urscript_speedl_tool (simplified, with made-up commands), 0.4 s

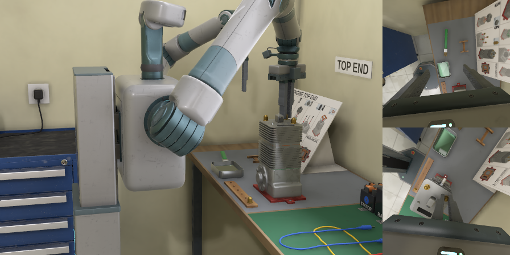R 312 313 1698, 0 100 0, 81 0 59, 13. L 144 264 1970, 0 100 0, 98 0 22, 108. Base. Camera 1428, 0 21 98, 100 0 0

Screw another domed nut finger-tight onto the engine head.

right: speedl(in_tool([-0.002, 0.001, -0.002, 0.01, 0.01, 0.04]), a=5)
right: rq_move(255)
left: speedl(in_tool([0.000, 0.000, 0.000, 0.00, 0.00, 0.00]), a=5)
left: rq_move(41)
set_base([0.000, 0.000, 0.000])
